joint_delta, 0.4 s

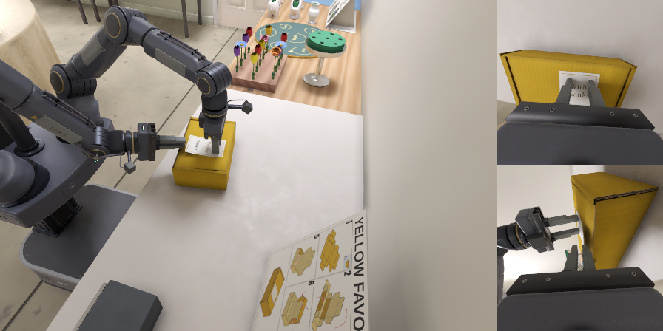R joints -35 41 -7 124 1 -54 81, 511 69 99, 83 52 -20, -20 -5 -98, 8. L joints -15 53 2 51 -21 82 31, 612 99 89, 1 0 -100, 19 -98 0, 30. Torso joints 367. Base. Camera 840 -496 686, -14 67 -73, 96 26 6

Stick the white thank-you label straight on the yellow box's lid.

R552414473554401523538501 L499500500493501510498500 B500500500
